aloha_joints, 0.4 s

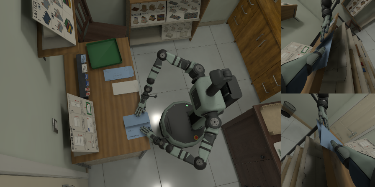R joints 103 38 47 104 3 5 -84, 522 -66 796, 14 20 -97, 56 79 25, 25, tips 46 87 63, 22 121 81, 4 129 86, -15 122 82. L joints 82 61 77 107 21 -1 -104, 501 160 785, 14 -19 -97, -57 79 -24, 27, tips 46 -87 62, 22 -122 80, 3 -132 82, -15 -123 80. Torso joints 653. Base. Camera 761 473 2589, -13 -35 -93, -98 19 7
[1.428, 1.067, 1.337, 1.867, 0.371, -0.016, -1.809, 0.33, 0.046, -0.087, 0.062, 0.022, -0.122, 0.080, 0.003, -0.132, 0.082, -0.015, -0.123, 0.080, 1.793, 0.669, 0.818, 1.820, 0.044, 0.088, -1.468, 0.31, 0.046, 0.087, 0.063, 0.022, 0.121, 0.081, 0.004, 0.129, 0.086, -0.015, 0.122, 0.082, 0.653, 0.000, 0.000, 0.000]

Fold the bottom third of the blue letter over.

[1.432, 1.052, 1.333, 1.857, 0.394, -0.012, -1.801, 0.29, 0.047, -0.087, 0.062, 0.023, -0.120, 0.083, 0.004, -0.127, 0.088, -0.015, -0.120, 0.084, 1.760, 0.658, 0.809, 1.793, 0.018, 0.087, -1.485, 0.31, 0.046, 0.087, 0.063, 0.022, 0.121, 0.081, 0.003, 0.129, 0.086, -0.015, 0.122, 0.082, 0.652, 0.000, 0.000, 0.000]
